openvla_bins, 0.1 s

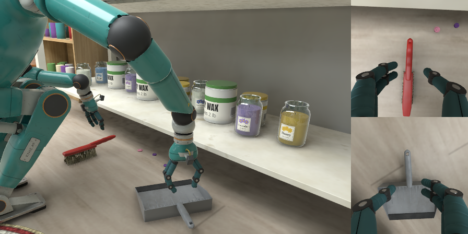R 24 216 872, 0 97 26, -96 7 -28, 53, tips 0 -38 146, 12 32 147, -12 32 147. L -384 39 1353, 18 84 52, 71 26 -66, 54, tips 0 38 146, 12 -33 147, -12 -33 147. Camera 628, 2 -95 -32

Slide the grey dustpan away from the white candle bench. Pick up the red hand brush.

128 128 128 128 128 128 94 128 128 128 128 130 128 128 130 128 128 128 128 128 128 128 93 128 128 128 128 126 128 128 126 128
